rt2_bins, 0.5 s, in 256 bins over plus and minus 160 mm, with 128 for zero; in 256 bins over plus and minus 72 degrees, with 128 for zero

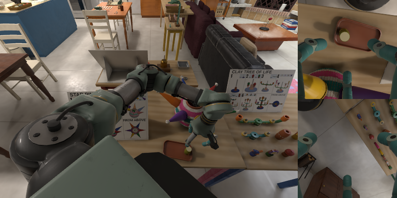R 592 -205 464, -1 0 -100, 91 -41 -1, 110, tips 0 -63 147, 55 31 147, -54 31 147. L 424 80 156, -12 3 -99, -97 19 12, 76, tips 0 46 147, 40 -23 147, -40 -23 146. Base. Head 43 47. Camera 86 54 720, 50 47 -73, 68 -73 0

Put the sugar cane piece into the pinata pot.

0 128 128 128 128 128 128 57 128 128 128 128 128 128 128 128 128 124 127 62 128 128 128 147 128 122 128 124 131 128 132 131 128 128 128 128 128 128
